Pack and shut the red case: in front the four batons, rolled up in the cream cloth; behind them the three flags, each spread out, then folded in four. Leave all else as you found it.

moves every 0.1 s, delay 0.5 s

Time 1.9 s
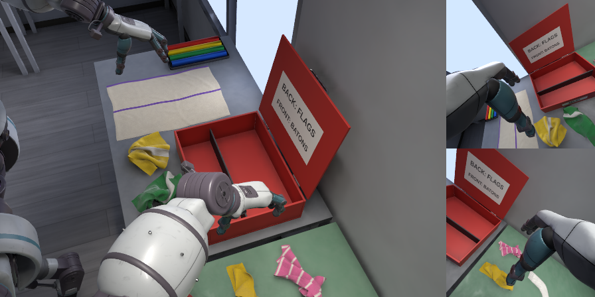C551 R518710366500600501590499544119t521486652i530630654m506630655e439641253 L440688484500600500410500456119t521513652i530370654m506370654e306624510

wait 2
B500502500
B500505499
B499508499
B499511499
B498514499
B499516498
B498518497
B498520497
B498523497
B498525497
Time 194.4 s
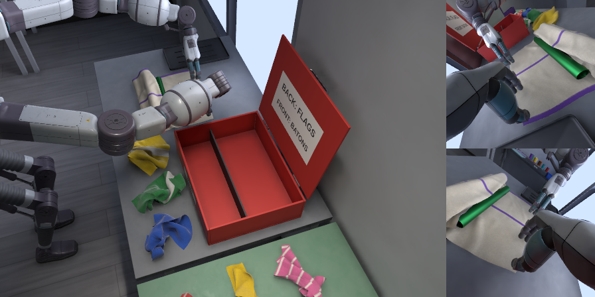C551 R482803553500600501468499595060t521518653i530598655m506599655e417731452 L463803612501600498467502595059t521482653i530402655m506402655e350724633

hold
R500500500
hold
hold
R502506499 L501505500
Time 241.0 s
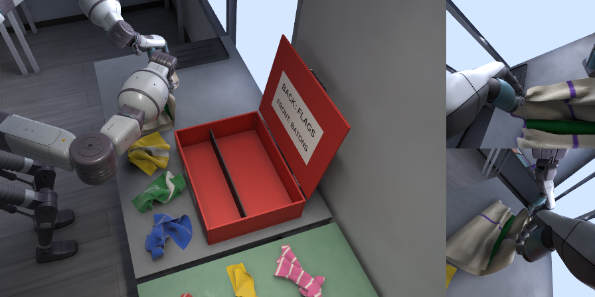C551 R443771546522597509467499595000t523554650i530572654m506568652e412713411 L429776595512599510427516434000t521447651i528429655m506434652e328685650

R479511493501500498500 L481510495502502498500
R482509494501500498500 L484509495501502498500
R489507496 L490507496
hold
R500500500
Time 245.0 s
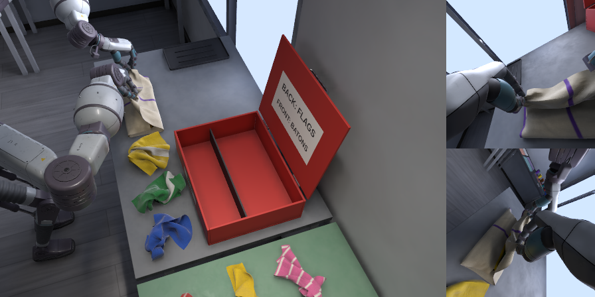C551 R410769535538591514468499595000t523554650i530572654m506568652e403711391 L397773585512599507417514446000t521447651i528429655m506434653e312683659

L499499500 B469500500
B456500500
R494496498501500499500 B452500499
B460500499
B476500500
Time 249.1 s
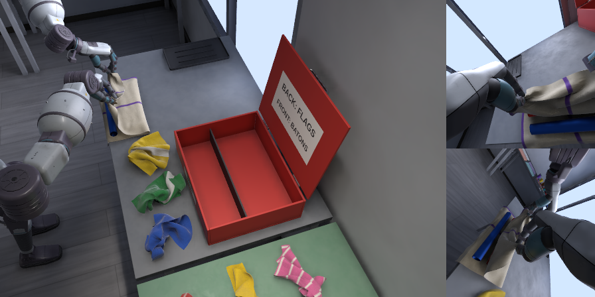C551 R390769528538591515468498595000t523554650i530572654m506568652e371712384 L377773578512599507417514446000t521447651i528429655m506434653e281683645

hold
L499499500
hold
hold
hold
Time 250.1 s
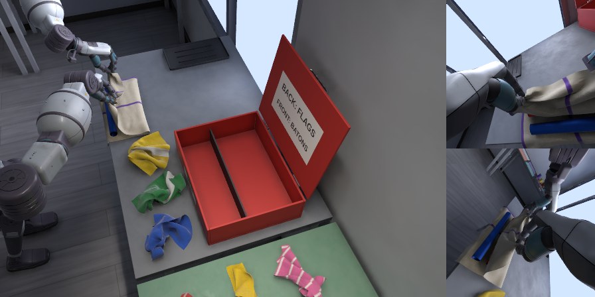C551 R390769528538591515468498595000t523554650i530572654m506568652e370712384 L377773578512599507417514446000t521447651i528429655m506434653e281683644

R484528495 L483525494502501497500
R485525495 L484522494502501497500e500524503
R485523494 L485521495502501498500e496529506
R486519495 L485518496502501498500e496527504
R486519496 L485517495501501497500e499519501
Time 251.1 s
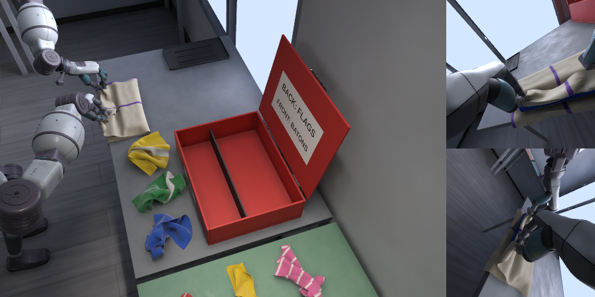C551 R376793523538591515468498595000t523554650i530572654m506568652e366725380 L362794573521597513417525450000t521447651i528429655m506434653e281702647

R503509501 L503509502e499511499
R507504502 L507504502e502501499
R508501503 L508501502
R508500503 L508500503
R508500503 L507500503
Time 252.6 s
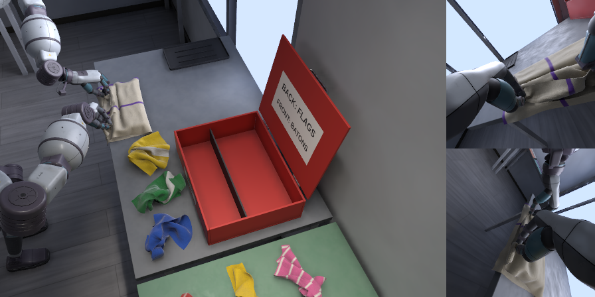C551 R379804524538591515467499595000t523554650i530572654m506568652e367729382 L365804574524596514417528451000t521447651i528429655m506434652e282712646

R508500503 L508499503
R507500503 L508500503
R505500502
hold
hold
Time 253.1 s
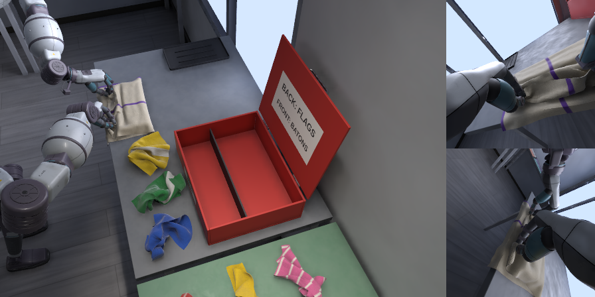C551 R383804525538591515468498595000t523554650i530572654m506568652e368729384 L368804575524596514417528451000t521447651i528429655m506434652e283711646

hold
hold
R503501501 L503500501
R506501502 L506500502
R508500503 L508500503
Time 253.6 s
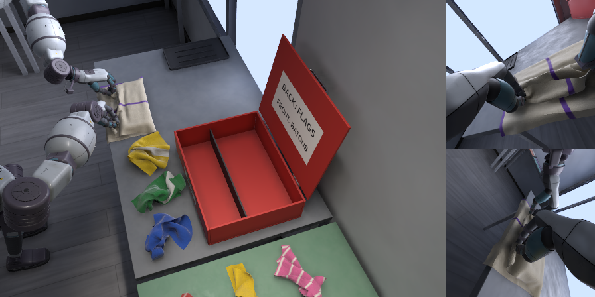C551 R385804526538591515468498595000t523554650i530572654m506568652e368729385 L370804576524596514417528451000t521447651i528429655m506434652e283711646

R509500503 L508500503e504498497
R508500503 L508500503e504496498
R508500503 L508500503
R508500503 L508500502
R509500503 L509499502
R508500503 L509500503
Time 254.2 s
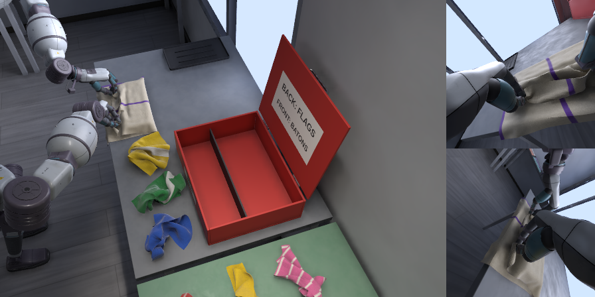C551 R388804527538591515468498595000t523554650i530572654m506568652e369728386 L373804577524596514417528451000t521447651i528429655m506434652e284711645

R509500503 L508500503
R508500503 L508500503
R508501503e503496505 L508500502
R508501502 L508500503
R509500503 L508500503
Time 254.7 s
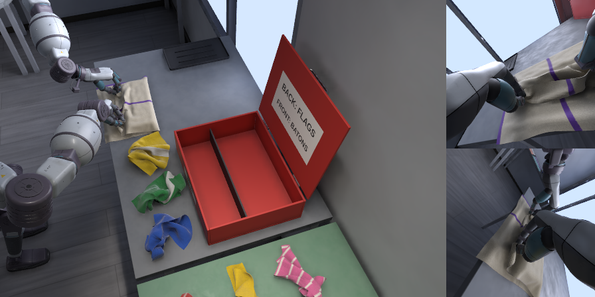C551 R392804528538591515468498595000t523554650i530572654m506567652e370728388 L377804578524596514417528451000t521447651i528429655m506434652e285710645

R508500503 L508500503e503498498
R508500503 L508500502e504497498
R509501503 L508500503e504496498
R508501503 L507501503
L505500502
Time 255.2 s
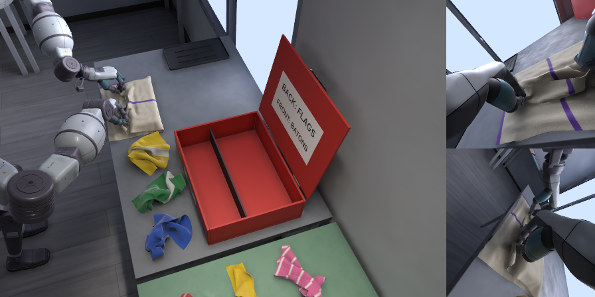C551 R396804530538591515468498595000t523554650i530572654m506567652e371727390 L381804579524596514417528451000t521447651i528429655m506434652e286710644

hold
hold
hold
R496500497 L495500499
R492499495 L491499498
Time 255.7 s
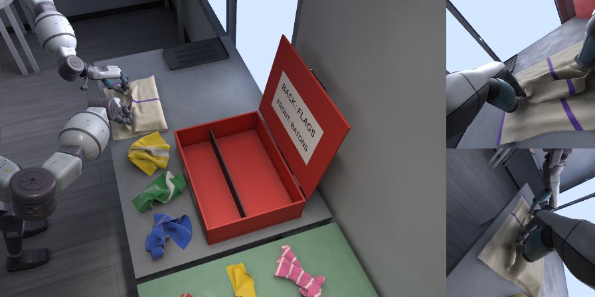C551 R400804531538591515467498595000t523554650i530572654m506567652e372726392 L385804581524596514417528451000t521447651i528429655m506434652e288709643

R489498494 L488498497
R489496495 L488497497
R489497494 L488498497
R489498494 L488498497
R489498494 L488498497e496498502
R489498494 L488498497e496498502
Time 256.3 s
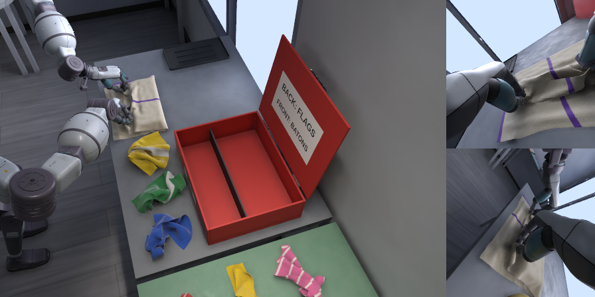C551 R398804530538591514468498595000t523554650i530572654m506567652e371727390 L383804580524596514417528451000t521447651i528429655m506434652e286709644

R489498494 L488498498e496498502
R489499494 L488499498e496499502
R493499496t501513495i499487495m500498499 L492499499t502485493i501515494m500503498
R497500497t499498500i499496498m500504501 L496500500t501500499i501504498m500496501
R498502497t499488503i499503500m500507502 L497502500t500511502i501497500m500491502
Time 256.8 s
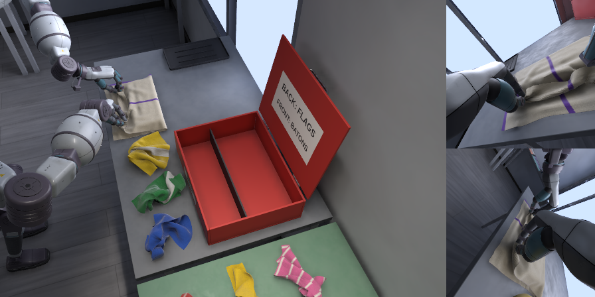C551 R392802527538591515468498595000t523554650i530572654m506567652e370726386 L376802578524596514417528451000t521447651i528429655m506434652e284709646

R498502497t499488503i500501500m500505502 L497502500t499508502i501499500m500495502
Rt499485503i500506502m500506502 Lt500511502i501495501m500495501
R499500499t500489501i500508501m500507501 L499500500t500509500i500493500m500494500
Rt500490500i500510500m500510500 Lt500510500i500491500m500491500
Rt500492500i500509500m500509500 Lt500509500i500491500m500491500
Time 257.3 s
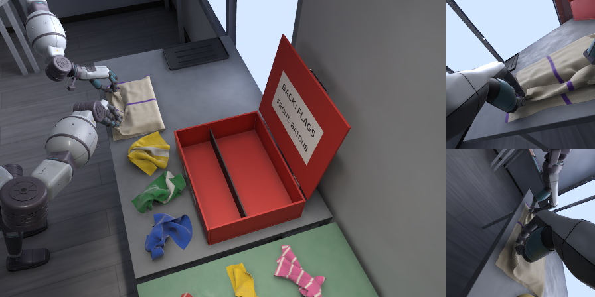C551 R389802525538591515468498595000t522553650i530572654m506570653e368727383 L372802578524596514417528451000t522448651i529430654m506432653e282709646

Ri500506500
hold
hold
hold
hold
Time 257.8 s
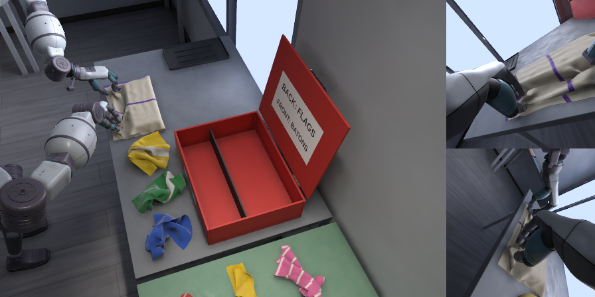C551 R388802524538591515468498595028t521534653i530582655m506582655e368727383 L371802578524596514417528451023t521464653i530420654m506420654e282709647

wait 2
R499500499 L499500500
hold
R500499499 L499499499t500501500i500499500m500499500
R501491499t500496500i500503500m500504500 L500492499t500505500i500495500m500495500
R501483500t500494500i500506500m500506500 L501484500t500506500i500494500m500494500
R501478500e502486499 L501479501e495487502
R501480500 L501480501
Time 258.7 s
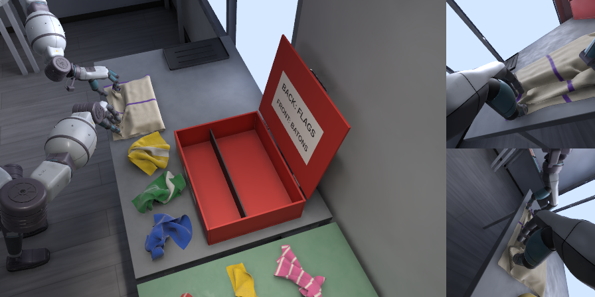C551 R388802524538591515468498595036t521530653i530586655m506586655e368727383 L371802578524596514417528451031t521468653i530416655m506416654e282709647

R501487500 L501487501
L500495500
R500500500
hold
hold
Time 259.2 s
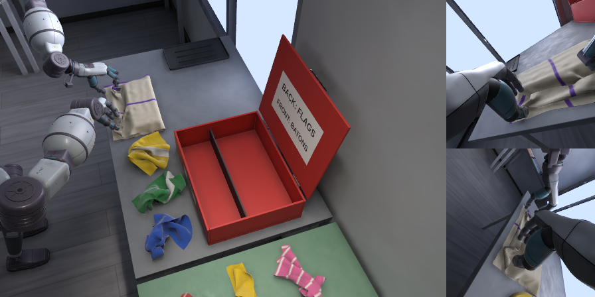C551 R388794524538591515468498595047t521525653i530592655m506592655e368722382 L372795578524596514417528451043t521474653i530410655m506410654e280706647

R504499502500505503500t501498500i500501500m500502500 L503500502500506502500t500503500i500497500m500497500
R509499503500510506500t501494500i500505500m500505500 L507500504500513504500t500507500i500494500m500494500
R511500504500514508500t500494500i500506500m500506500 L510499506499517505500t500508500i500493500m500492500e481485508
R512500504500514507500t500495500 L510500505499518505500
R511500504500514507500 L510499505499518505500
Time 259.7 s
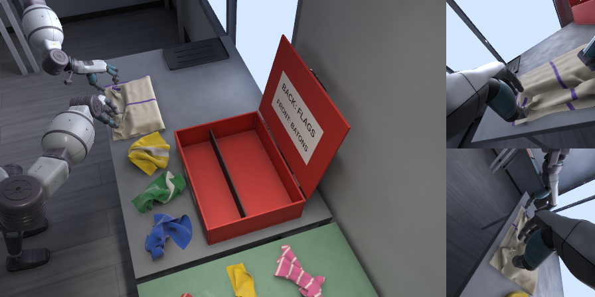C551 R388793524538591515468498595047t521525653i530592655m506592655e368722382 L372794578524596514417528451043t521474653i530410655m506410654e280705647

R511500503500514507500 L509500504499518506500
R511500503501514508500 L509499505499518505500
R512499503501514508500e502501505 L510499504499518505500
R511499503500513507500 L509500504499518505500e491494503
R512499503500513507500 L510499504499518505500e496493501
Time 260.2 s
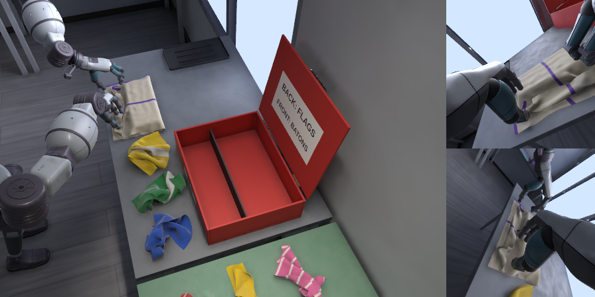C551 R393793525529595507488496599060t521518653i530598655m506598655e369724385 L376794579519598509406521474059t521482653i530403655m506402654e273700650

R511501503500514507500 L509501505499518505500e497494501
R511501503501514508500 L510500505499518505500e503492499
R512498503501514507500e501501502 L510498504499518505500e505491497
R511500503500514507500e502502503 L509500503499518506500e510490495
R511501503500514507500 L509500503500518506500e512490494
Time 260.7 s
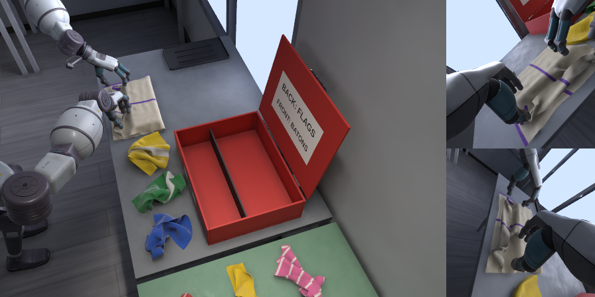C551 R398793526517598502513495599060t521518653i530598655m506598655e371725388 L380794581512599503401512505060t521482653i530402655m506401654e269695651

R511500503500512507500 L510499504500517505500e511495495
R507500502500508505500 L507499502499511503500e507498497
hold
L499500500
hold
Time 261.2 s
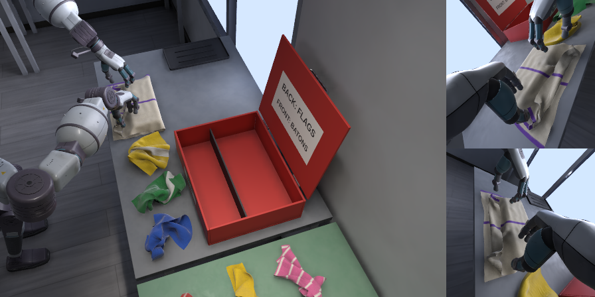C551 R403793528505600501537498593060t521518653i530598655m506598655e372727391 L384794583503600500406503535060t521482653i530402655m506401654e273690649

hold
R494504501 L496504495e497509503
R488507503e500502500 L492507489e495516504
R483509505e500507503 L488510486e495516504
R485507506 L489508487
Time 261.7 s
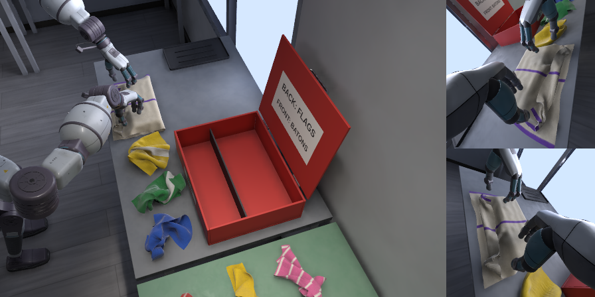C551 R405793528500600501544499590060t521518653i530598655m506598655e372727392 L386793584501600499410501544060t521482653i530402655m506401654e274690649

R490507503 L493507492
R496506501 L497506496
R500506500 L500505499
R500506500 L500504500
hold
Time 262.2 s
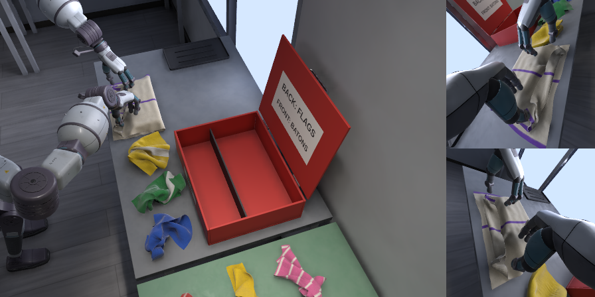C551 R399796530500600500544500590060t521518653i530598655m506598655e372729393 L382796579501600499410501544060t521482653i530402655m506401654e273695650

R500501500 L500501501
hold
L500501500
Lm500501500
R501500501 L501501500
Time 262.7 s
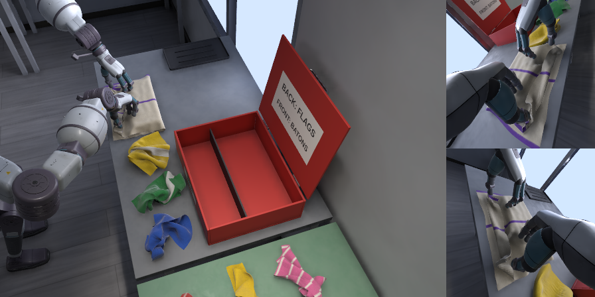C551 R398799530500600500544499590060t521518653i530598655m506598655e372730393 L381798578501600499410501544060t521482653i530402655m506401654e273697650

R503500501 L503501501
R504500502 L504501502
R505500502 L505501502
R506500502 L506501502
R509500503 L508501502
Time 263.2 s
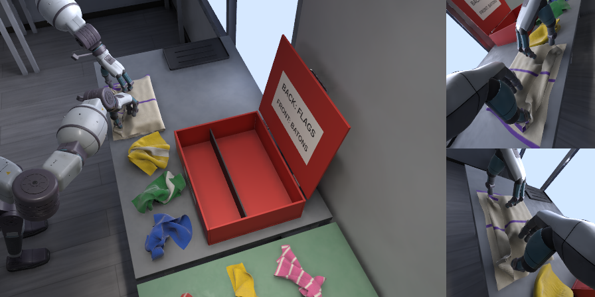C551 R398799530500600501544499590060t521518653i530598655m506598655e372731393 L381798578501600499410501544060t521482653i530402655m506402654e273697650

R511500504 L510501503m500499501
R511500504 L512501504i499499500m500499500
R511501503 L512501504e509498496
R511501503 L511501505e510496495
R511500504 L511501504i500499500
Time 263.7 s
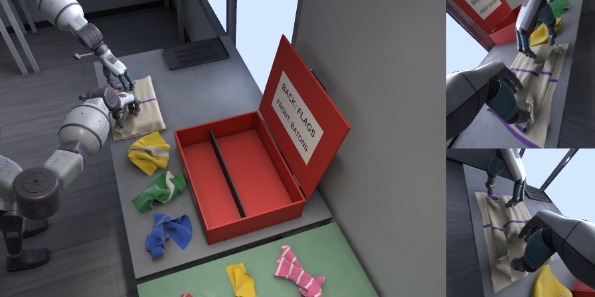C551 R401799531500600500544499590060t521518653i530598655m506598655e373731395 L384798579501600499410501544059t521483653i530403655m506402654e275697649

R511499505 L511501504501500500500
R511502504 L511501504
R511501504 L511500504
R512500503 L511501504
R511500504 L511501503m500500501
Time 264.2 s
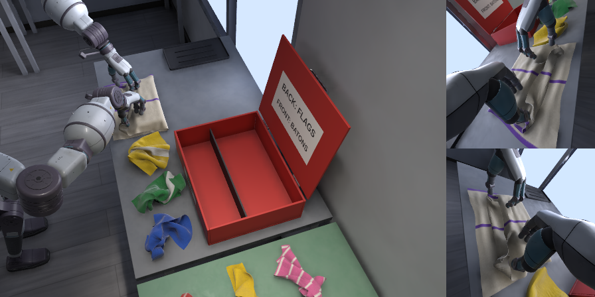C551 R407798533500600501544499590060t521518653i530598655m506598655e374730397 L390798581501600499410501544060t521483653i529402654m506401654e279696647

R511500504e503497506 L511501504i500501500
R511501504e503497506 L511501504
R511500504e503498506 L511501505
R512500504e502499506 L511501505e508499496
R511500504 L511501504
